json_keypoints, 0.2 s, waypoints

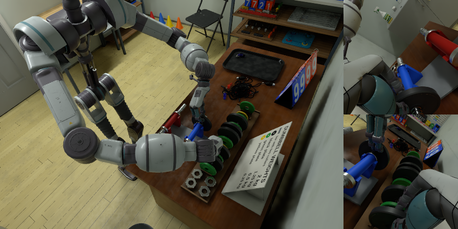R 766 -29 130, 0 1 -100, 2 100 1, 13, tips 22 39 154, 29 73 155, 6 73 155. L 608 150 140, 34 -9 -94, -2 99 -10, 10, tips 22 -41 153, 30 -71 154, 6 -73 154. Base. Camera 990 -549 1090, -42 50 -75, 82 56 -9
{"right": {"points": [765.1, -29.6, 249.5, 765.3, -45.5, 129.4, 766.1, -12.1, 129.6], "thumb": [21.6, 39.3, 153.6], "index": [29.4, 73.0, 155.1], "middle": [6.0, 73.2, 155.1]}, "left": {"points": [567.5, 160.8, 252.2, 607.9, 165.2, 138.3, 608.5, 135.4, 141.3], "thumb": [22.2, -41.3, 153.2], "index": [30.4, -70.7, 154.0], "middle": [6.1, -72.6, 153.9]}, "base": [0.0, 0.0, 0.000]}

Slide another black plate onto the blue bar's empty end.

{"right": {"points": [764.2, -29.1, 251.2, 765.0, -39.1, 131.2, 765.4, -19.1, 131.2], "thumb": [22.6, 53.6, 148.5], "index": [29.4, 64.0, 151.1], "middle": [6.0, 68.8, 152.5]}, "left": {"points": [566.6, 152.8, 252.9, 606.9, 154.2, 139.4, 607.3, 134.3, 141.1], "thumb": [25.2, -60.8, 146.2], "index": [30.4, -55.5, 147.9], "middle": [6.1, -66.9, 151.3]}, "base": [0.2, -0.1, -0.001]}
